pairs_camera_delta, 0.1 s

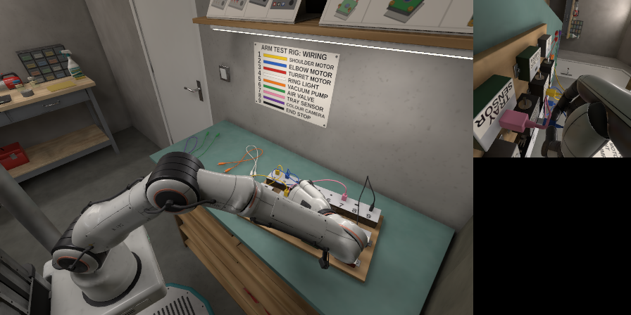R 267 144 845, 50 -10 86, -82 -37 43, 1, tips 23 50 154, 26 81 157, 9 64 89, -14 62 78, -32 60 71. Base. Camera 731, -7 -80 -60

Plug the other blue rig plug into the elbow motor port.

position x=-1 y=+2 z=+2 grip=-1 thumb thumb_x=+2 thumb_y=+10 thumb_z=-4 index index_x=+2 index_y=-10 index_z=-5 middle middle_x=+0 middle_y=+0 middle_z=+0 ring ring_x=+0 ring_y=+0 ring_z=+0 little little_x=+1 little_y=+0 little_z=+0 | base forward=+0 left=+0 turn_left=+0.0
